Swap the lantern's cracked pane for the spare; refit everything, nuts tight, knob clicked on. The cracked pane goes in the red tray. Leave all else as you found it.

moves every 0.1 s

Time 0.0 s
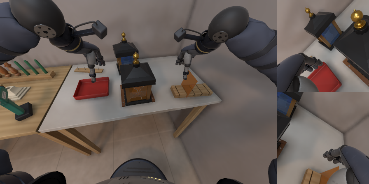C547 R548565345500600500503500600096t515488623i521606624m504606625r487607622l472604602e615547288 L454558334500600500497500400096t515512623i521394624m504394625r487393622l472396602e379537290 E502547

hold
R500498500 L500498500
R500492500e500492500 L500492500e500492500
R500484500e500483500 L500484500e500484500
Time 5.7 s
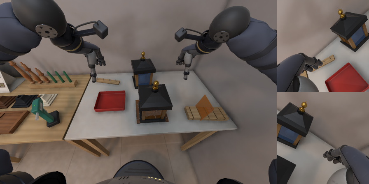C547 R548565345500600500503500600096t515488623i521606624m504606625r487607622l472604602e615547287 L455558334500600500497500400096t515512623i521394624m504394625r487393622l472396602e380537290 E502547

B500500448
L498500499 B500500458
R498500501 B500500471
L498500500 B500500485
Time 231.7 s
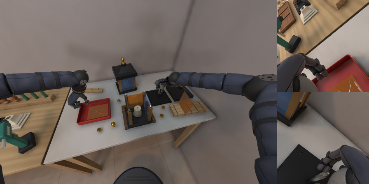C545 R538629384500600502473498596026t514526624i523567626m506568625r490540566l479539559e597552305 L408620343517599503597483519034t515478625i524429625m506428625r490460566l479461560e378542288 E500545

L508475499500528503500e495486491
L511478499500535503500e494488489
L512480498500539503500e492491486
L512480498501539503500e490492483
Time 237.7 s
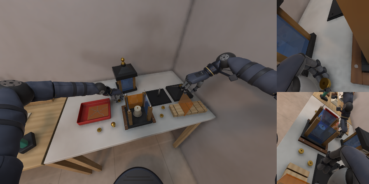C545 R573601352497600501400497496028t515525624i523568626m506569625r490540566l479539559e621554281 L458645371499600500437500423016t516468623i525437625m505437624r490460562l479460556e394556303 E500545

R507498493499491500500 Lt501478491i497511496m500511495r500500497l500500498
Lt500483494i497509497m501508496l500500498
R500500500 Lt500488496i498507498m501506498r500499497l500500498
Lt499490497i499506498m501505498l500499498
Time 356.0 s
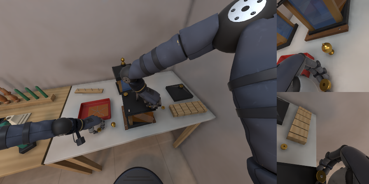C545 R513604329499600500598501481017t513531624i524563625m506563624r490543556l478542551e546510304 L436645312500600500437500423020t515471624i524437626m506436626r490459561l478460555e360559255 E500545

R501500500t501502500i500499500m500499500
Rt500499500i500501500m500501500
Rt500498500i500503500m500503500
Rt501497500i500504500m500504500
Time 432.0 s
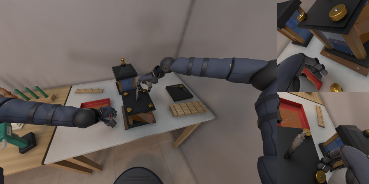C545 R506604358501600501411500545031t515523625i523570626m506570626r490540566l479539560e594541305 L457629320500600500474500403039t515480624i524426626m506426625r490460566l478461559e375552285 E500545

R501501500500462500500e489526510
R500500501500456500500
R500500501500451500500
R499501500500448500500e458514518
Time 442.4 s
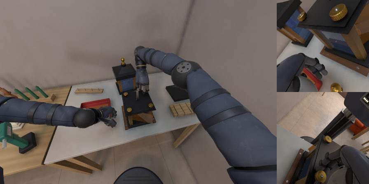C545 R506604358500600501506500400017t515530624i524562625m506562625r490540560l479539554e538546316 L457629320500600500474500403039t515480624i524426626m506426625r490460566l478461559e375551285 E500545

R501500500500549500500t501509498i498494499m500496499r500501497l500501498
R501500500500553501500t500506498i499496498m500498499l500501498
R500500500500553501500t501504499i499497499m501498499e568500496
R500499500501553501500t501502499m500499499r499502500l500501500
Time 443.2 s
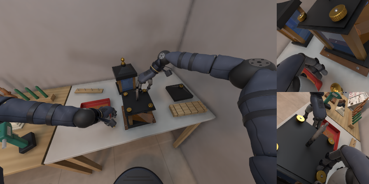C545 R506604358501600500401501488018t515530624i524562625m506563625r490542558l478541553e584541310 L456629320500600500474500403039t515480624i524426626m506426625r490460566l478461559e375551285 E500545

R500500500501548501500t502522493m499489496
R500499500501544501500i498487496r500501498e497449485
R499500501500540500500t502519494i498488497m500491497
R500500501500532500500t502516495i498490497m500492497e462442487
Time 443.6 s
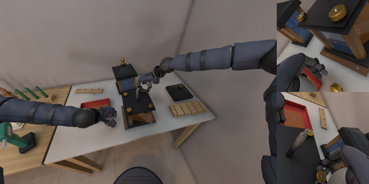C545 R506604358501600500414500551017t515530624i524561625m506562625r490543556l478541551e584521304 L456629320500600500474500403039t515480624i524426626m506426625r490460566l478461559e375551285 E500545

R501499500500523500500t502513497i498493498m500495498l500501499
R501500501500519500500t502509498i499495498m500497499e465466490
R501500500500518500500t501506499i499496499m501497499e476480494
R501500500500517500500t501505499m501498500l501500501e485489496
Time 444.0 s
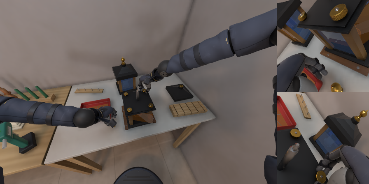C545 R506604358500600500434500575019t515529624i524562625m506563625r490543556l478542551e571506300 L457629320500600500474500403039t515480624i524426626m506426625r490460566l478461559e375551285 E500545

R501500500500517500500t501503499i499497499m500499499r500499502l501499502e489493497
R501501500499522500500t501502499r500499503l501498503e495499501
R501501500500530500500t500501499i499497499m500499499r500499504l501498503e504509506
R501500500501536500500t500503500i499496499m500497500r500499503l501499503e507518511
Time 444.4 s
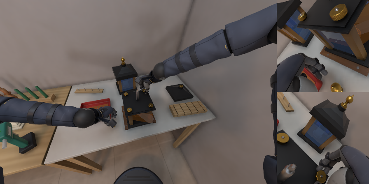C545 R506604358501600500461500592020t515528624i524563626m506564625r490542559l479540553e569506300 L457629320500600500474500403039t515480624i524426626m506426625r490460566l478461559e375551285 E500545

R501500500500542500500t501509498i499493498m500495499e503525516
R501500501500548500500t502517495i498489497m500491497r500500499l500501500e495533521
R500500500500552500500t502520494i498488496m499490496r500501498l500501498e488540524
R501500500500553500500t502516495i498491497m500493497r500501497e480544524
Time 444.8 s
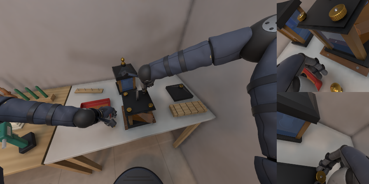C545 R506604358500600500528500596018t515529624i524562625m506562625r490542560l479541554e567519308 L457629320500600500474500403039t515480624i524426626m506426625r490460566l478461559e375551285 E500545

R501500500500553500500t502512497i499493498m500495498l500501498
R501500500500553499500t502508498i499495499m500497499r500501498l500501498
R501500500500553499500t501506499i499497499m500498499r500501498
R500500500500553500500t501505499m500499499r500500499
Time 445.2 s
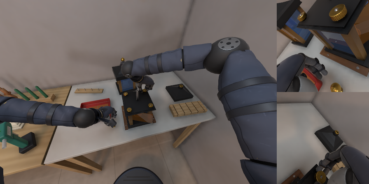C545 R506604358500600501587500549019t515528624i524562626m506562625r490543557l478542552e554530314 L457629320500600500474500403039t515480624i524426626m506426625r490460566l478461559e375551285 E500545

R500500500500553500500t501503499i499498499m500499499r500499501l501499501
R500499500500552500500r500499503l501499502e475536506
R501500499500552500500t502504499l501499503e476527503
R501501499499552500500t502507499i499495499m500496499l500500501e472510497
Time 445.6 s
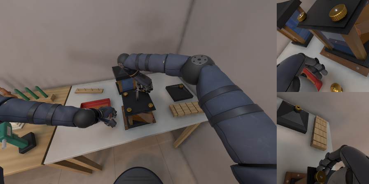C545 R506604358500600500596500473020t515528624i524562625m506563625r490542559l479541553e542542316 L457629320500600500474500403039t515480624i524426626m506426625r490460566l478461559e375551285 E500545

R500499500500537500500t500504500i500498500m500499500r500500499e477499496
R500499500501516500500t499500500i500501500m500501500l500500499
Rt499498500i500502500m500503500l500500499
Rt500497500i500503500m500504500
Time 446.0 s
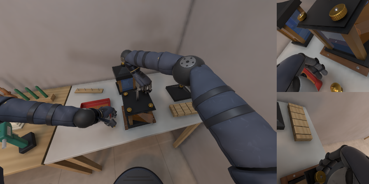C545 R506604358500600501582500443022t515527625i524563626m506564625r490542558l478541553e536542315 L457629320500600500474500403039t515480624i524426626m506426625r490460566l478461559e375551285 E500545

R500500500500500500500t500496500i500504500m500505500
Ri500504500
Rt500499500i500504500r500500502l501499502
Rr500499504l501498503
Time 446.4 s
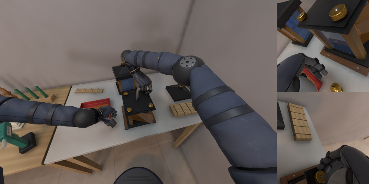C545 R506604358500600500582500443030t515523624i524568626m506569625r490542559l478541553e536542315 L457629320500600500474500403039t515480624i524426626m506426625r490460566l478461559e375551285 E500545

Rl501498503
R501500500500499500500r500500503l500499503
R501501500500484500500r500500503e510500502
R501501500500462500500l500500502e522502505
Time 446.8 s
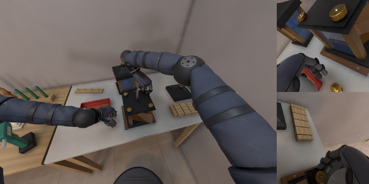C545 R507604358500600500587500450030t515524625i524570626m506569625r490541563l479539557e538542315 L457629320500600500474500403039t515480624i524426626m506426625r490460566l478461559e375551285 E500545

R500500500500449500500r500500502e530498504
R500500500500445500500r500500502l500500502e529483500
R500500500500444500500
R500500499500445499500r500499501e534476495
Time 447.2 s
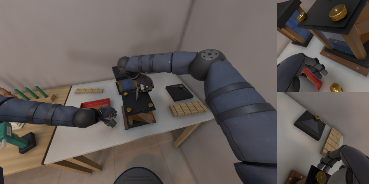C545 R506604358500600501597500526030t515524624i524570626m506569625r490541566l478539559e551537315 L457629320500600500474500403039t515480624i524426626m506426625r490460566l478461559e375551285 E500545

R500500499500446499500e539485495
R500500499500445500500
R501500500499445500500
R501500500500445500500t500499500e548497489
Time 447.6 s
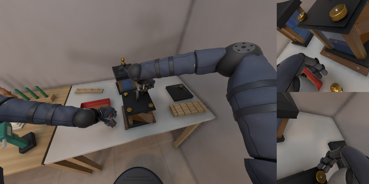C545 R506604358500600500547500588030t515524624i524570626m506569625r490540566l478539560e568532313 L457629320500600500474500403039t515480624i524426626m506426625r490460566l478461559e375551285 E500545

R500500500500446500500
R500500499500446500500e546504485
R501500500500449501500
R501500501500455501500
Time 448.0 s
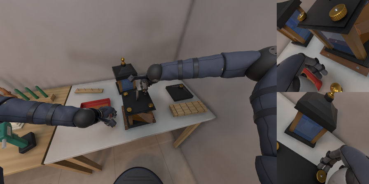C545 R506604358501600501471500596031t515523624i524570626m506569625r490540566l478539560e587533307 L457629320500600500474500403039t515480624i524426626m506426625r490460566l478461559e375551285 E500545

R501500501499459501500e520507492
R500500501499462501500
R500500502500465501500
R501500502500466501500e506518501
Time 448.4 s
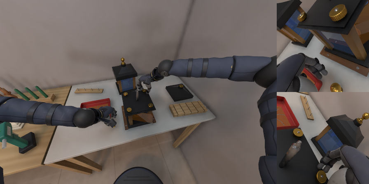C545 R506604358501600500424500565031t515523624i524570626m506569625r490540566l478539560e593538305 L457629320500600500474500403039t515480624i524426626m506426625r490460566l478461559e375551285 E500545

R501500501500465500500
R501500501500463500500
R500500500500461500500e488526510
R500500500500456500500
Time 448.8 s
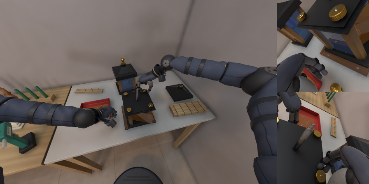C545 R506604358501600500401500517031t515523624i524570626m506569625r490540566l478539560e592548307 L456629320500600500474500403039t515480624i524426626m506426625r490460566l478461559e375551285 E500545

R499500500500451500500
R499501500500447500500e456514518
R500500500500445499500
R500500500500445499500
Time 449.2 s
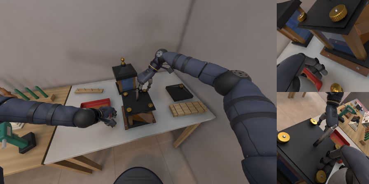C545 R506604358500600500411500454031t515523624i524570626m506569625r490540566l478539560e575554314 L456629320500600500474500403039t515480624i524426626m506426625r490460566l478461559e375551285 E500545

R499501500500445499500t500503500i500496500m500498501e433499511
R499500500500454499500t500506500i500494500m500496501
R500500500501466498500m500495500
R502500500501473498500t500502499i500497499m500498499
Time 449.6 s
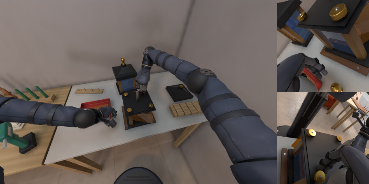C545 R506605358499600500468499405023t515527625i524565626m506566626r490540566l478539560e552555317 L457630320500600500474500403039t515480624i524426626m506426625r490460566l478461559e376551285 E500545

R502500500501475498500t501514496i499492498m500493497r500501498l501501498e469492498 Le500499500
R501500500501480498500t502525491i498488496m499489495r500500497e475487498
R500499500501489499500t504536485i497483494m499484493l501500497
R500499500t503535484i497483493r500500497l500500497
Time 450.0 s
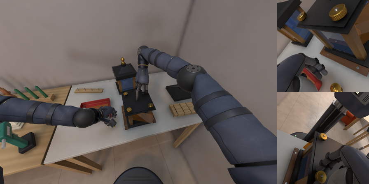C545 R507604358500600500495500400017t516530624i523562625m506563624r491540564l479539557e543550317 L457629320500600500474500403039t515480624i524426626m506426625r490460566l478461559e375550285 E500545

Rt502533486r500500497
Rt502528489i498485495m500488495l500500498
R500499500500510499500t501521493i499489497m500491497r500500497l501501498
R500500500500531499500t500516495i499492498m500494498l501501498
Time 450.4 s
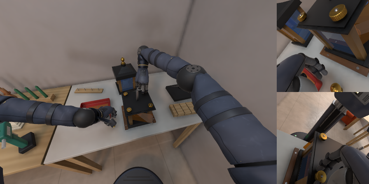C545 R506604358500600500494500400017t516530624i523562625m506563624r491540561l479539555e543551317 L456629320500600500474500403039t515480624i524426626m506426625r490460566l478461559e375550285 E500545

R500500500500548500500t500511497i499494498m500495498r499500497l500501498
R501500500501555501500t499508498i499496499m500497499r499501498l500500498
R501500500501556501500t499505499i499497499m500498500l500501498
R500500500500556501500t500506499i499496499m500497499l500501499e565495486
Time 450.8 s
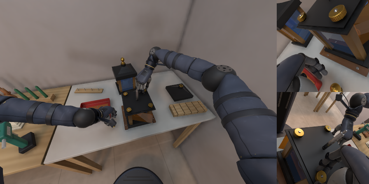C545 R506604358501600501432501426019t515529624i524563625m506564625r490540558l479540552e569551316 L456629320500600500474500403039t515480624i524426626m506426625r490460566l478461559e375550285 E500545

R500500501500556501500t501508498m500495498r500501499 Le499503499
R500500501501556501500r500501499e549482480
R501500501501552501500m500496499r500501499
R500500501500545501500t501509498r500501499e520468485
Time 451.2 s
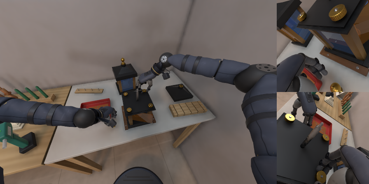C545 R506604358501600500400501498019t515529624i524563625m506564625r490542557l478541551e589544308 L456629320500600500474500403039t515480624i524426626m506426625r490460566l478461559e375551285 E500545

R500500501500540501500i499495499r500501499
R500499501501536500500
R500500501500532500500t501508498e486455492
R501500501500530500500t501507498i499496498e481460494
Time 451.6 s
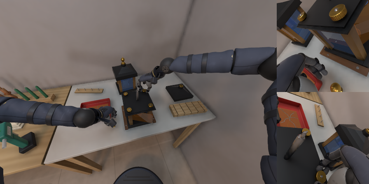C545 R506604358500600500418500557019t515529624i524562626m506564625r490543556l478541551e589527304 L457629320500600500474500403039t515480624i524426626m506426625r490460566l478461559e375551285 E500545

R501500500500529500500t501505499i499497499m500498499e484473496
R501501500500531500500t500504499i499497499r500500502l500500501e491491500
R501500500500534500500t500506499i499496499m500497499e496507505
R501500501500537500500t501509498i499494498m500495498r500500501e496516509
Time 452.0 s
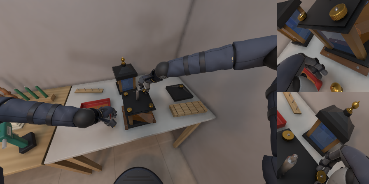C545 R506604358501600500451500587020t515529624i524563626m507565625r490542557l478541552e584522304 L457629320500600500474500403039t515480624i524426626m506426625r490460566l478461559e375551285 E500545

R501500501500542500500t501510497i499493498m499494498r500500499
R501500501500549500500t501508498i499494498m499495498l500500499
R500500500500554500500t500506499i499495499m500497499e456497513
R500500500501556500500t500507498e454505514
